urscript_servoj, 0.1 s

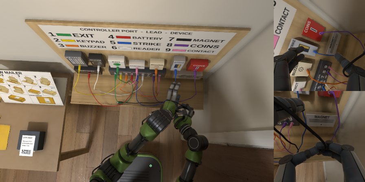R joints 15 -11 118 48 -70 48, 572 -256 177, 85 -11 -51, -3 -99 17, 0, tips 0 -8 128, 12 1 128, -12 12 131. L joints -41 24 99 4 -87 33, 619 -204 301, 87 -37 -33, -43 -24 -87, 80, tips 0 49 145, 12 -48 146, -12 -48 147. Torso joints 691. Base. Camera 394 -37 1268, 22 3 -98, 5 -100 -2
servoj([0.2581, -0.1842, 2.0563, 0.8412, -1.2198, 0.8352]) # right
rq_move(255) # right
set_thumb([0.000, -0.008, 0.128]) # right
set_index([0.012, 0.001, 0.128]) # right
set_middle([-0.012, 0.012, 0.131]) # right
servoj([-0.7155, 0.4131, 1.7245, 0.0769, -1.5138, 0.5743]) # left
rq_move(93) # left
set_thumb([0.000, 0.049, 0.145]) # left
set_index([0.012, -0.048, 0.146]) # left
set_middle([-0.012, -0.048, 0.147]) # left
set_torso([0.691])
set_base([0.000, 0.000, 0.0000])

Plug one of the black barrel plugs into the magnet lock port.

servoj([0.2697, -0.1958, 2.0665, 0.8575, -1.2102, 0.7536]) # right
set_thumb([0.000, 0.002, 0.123]) # right
set_index([0.012, -0.004, 0.124]) # right
set_middle([-0.012, -0.006, 0.118]) # right
servoj([-0.6520, 0.3954, 1.7516, 0.2410, -1.6091, 0.7359]) # left
rq_move(94) # left
set_index([0.012, -0.048, 0.147]) # left
set_middle([-0.012, -0.047, 0.147]) # left
